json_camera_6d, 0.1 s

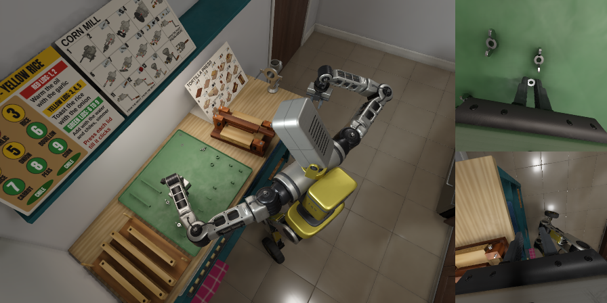R 455 -244 1315, 9 49 86, 87 38 -31, 34. L -227 239 1340, 10 49 86, 60 -72 34, 14. Base. Camera 1279, -9 -49 -87
{"right": {"position": [0.455, -0.244, 1.315], "rotation": [0.476, -0.784, 0.399, 0.875, 0.376, -0.305], "gripper": 0.034}, "left": {"position": [-0.227, 0.239, 1.340], "rotation": [-0.791, -0.488, 0.368, 0.604, -0.719, 0.344], "gripper": 0.014}, "base": [0.000, 0.000, 0.000]}

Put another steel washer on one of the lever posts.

{"right": {"position": [0.455, -0.244, 1.315], "rotation": [0.476, -0.784, 0.399, 0.875, 0.376, -0.305], "gripper": 0.034}, "left": {"position": [-0.228, 0.236, 1.336], "rotation": [-0.791, -0.489, 0.368, 0.604, -0.719, 0.343], "gripper": 0.013}, "base": [0.000, 0.000, 0.000]}
